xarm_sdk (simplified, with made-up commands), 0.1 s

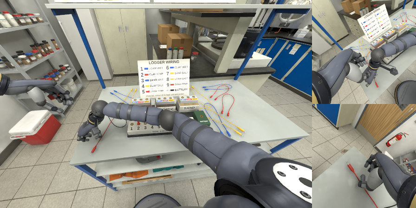R 507 203 43, -2 0 -100, 5 100 -1, 15, tips 17 26 106, 17 68 108, 6 44 74, -10 40 66, -21 40 59. L 500 201 303, -17 -30 -94, -87 50 0, 26, tips 15 -26 124, 21 -67 125, 4 -67 125, -12 -68 122, -28 -70 109. Base. Head -19 43. Camera 129 -27 568, 69 -24 -68, -33 -94 0
right.set_servo_cartesian([507.1, 203.1, 42.6, -179.7, -0.9, 177.0])
right.set_gripper_position(134)
right.move_thumb(16.9, 26.0, 106.0)
right.move_index(17.4, 68.3, 108.0)
right.move_middle(6.2, 44.0, 73.7)
right.move_ring(-10.0, 39.9, 65.8)
right.move_little(-21.0, 39.6, 59.0)
left.set_servo_cartesian([500.2, 201.0, 302.7, -180.0, -19.9, -119.9])
left.set_gripper_position(228)
left.move_thumb(15.2, -26.2, 123.9)
left.move_index(20.9, -66.9, 125.1)
left.move_middle(4.1, -67.0, 125.4)
left.move_ring(-12.4, -68.0, 121.7)
left.move_little(-27.6, -69.7, 109.0)
base.move(0.0, 0.0, 0.0)
head.move(-19.2, 42.9)

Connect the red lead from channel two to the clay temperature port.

right.set_servo_cartesian([501.1, 203.4, 38.4, -179.6, -0.4, 172.0])
right.set_gripper_position(133)
right.move_thumb(16.8, 25.8, 106.0)
right.move_index(16.9, 68.3, 107.9)
right.move_middle(6.2, 44.1, 73.3)
right.move_ring(-10.0, 39.8, 65.8)
right.move_little(-21.4, 39.6, 58.4)
left.move_thumb(15.2, -27.1, 124.4)
left.move_index(20.9, -66.6, 125.7)
left.move_middle(4.1, -66.9, 125.4)
left.move_ring(-12.4, -68.2, 121.7)
left.move_little(-27.6, -69.6, 108.9)
base.move(-0.1, 0.0, 0.0)
